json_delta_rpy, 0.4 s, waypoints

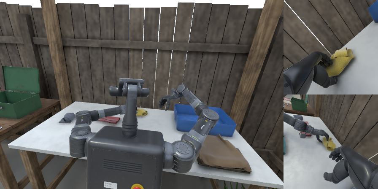R 634 -164 164, -22 27 -94, 70 71 4, 52, tips 15 13 124, 21 80 125, 4 81 126, -13 81 122, -28 83 109. L 738 98 31, 49 -12 -87, -84 21 -50, 44, tips 15 -18 124, 21 -77 125, 4 -77 125, -13 -77 121, -28 -79 110. Base. Camera -367 -99 641, 93 11 -35, 13 -99 4

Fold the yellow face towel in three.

{"right": {"position": {"x": 0.2, "y": -0.1, "z": -1.5}, "rotation": {"roll": -0.1, "pitch": 0.1, "yaw": 0.0}, "thumb": {"thumb_x": 0.2, "thumb_y": 0.5, "thumb_z": 0.0}, "index": {"index_x": 0.0, "index_y": 0.2, "index_z": 0.0}, "middle": {"middle_x": 0.0, "middle_y": 0.1, "middle_z": 0.0}, "ring": {"ring_x": 0.0, "ring_y": 0.2, "ring_z": 0.0}, "little": {"little_x": 0.1, "little_y": 0.2, "little_z": 0.0}}, "left": {"position": {"x": 0.0, "y": 0.1, "z": -0.9}, "rotation": {"roll": 0.1, "pitch": 0.1, "yaw": 0.0}, "grip": 0.42, "thumb": {"thumb_x": 0.0, "thumb_y": -3.0, "thumb_z": 0.0}, "index": {"index_x": 0.0, "index_y": 2.9, "index_z": 0.0}, "middle": {"middle_x": 0.0, "middle_y": 2.0, "middle_z": 0.0}, "ring": {"ring_x": 0.0, "ring_y": 3.0, "ring_z": 0.0}, "little": {"little_x": 0.0, "little_y": 2.0, "little_z": 0.0}}, "base": {"forward": 0.0, "left": -0.1, "turn_left": 0.0}}
